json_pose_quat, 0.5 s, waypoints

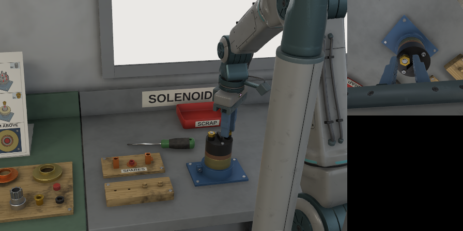R 490 100 138, 0 0 -100, -83 56 0, 27. Base. Camera -546 326 730, 88 -7 -47, -6 -100 3
{"arm": {"position": [0.490, 0.100, 0.138], "rotation": [0.001, -0.471, 0.882, -0.002], "gripper": 0.027}, "base": [0.000, 0.000, 0.000]}

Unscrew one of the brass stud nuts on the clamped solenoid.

{"arm": {"position": [0.490, 0.099, 0.137], "rotation": [0.001, -0.473, 0.881, -0.002], "gripper": 0.000}}
